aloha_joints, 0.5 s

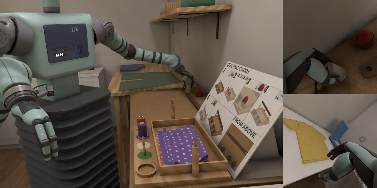R joints 2 22 8 140 42 -109 57, 400 -333 196, 25 -8 -96, 93 -26 26, 45, tips 13 10 105, 18 68 105, 3 68 105. L joints -20 61 21 66 66 -48 35, 234 768 40, 0 0 -100, -60 -80 0, 28, tips 13 -17 104, 18 -58 105, 3 -58 105. Torso joints 310. Base. Camera 793 -541 424, -56 78 -29, 82 57 -7
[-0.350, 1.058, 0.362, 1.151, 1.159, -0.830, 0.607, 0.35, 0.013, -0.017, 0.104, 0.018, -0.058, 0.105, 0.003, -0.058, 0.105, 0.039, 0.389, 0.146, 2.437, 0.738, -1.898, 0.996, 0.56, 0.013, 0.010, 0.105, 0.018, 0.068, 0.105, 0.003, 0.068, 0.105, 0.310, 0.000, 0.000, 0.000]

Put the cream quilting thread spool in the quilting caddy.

[-0.543, 1.070, 0.433, 1.487, 1.201, -0.871, 0.631, 0.16, 0.013, -0.030, 0.102, 0.017, -0.051, 0.103, 0.004, -0.053, 0.104, 0.039, 0.389, 0.146, 2.436, 0.738, -1.897, 0.995, 0.56, 0.013, 0.010, 0.105, 0.018, 0.068, 0.105, 0.003, 0.068, 0.105, 0.310, 0.000, 0.000, 0.000]
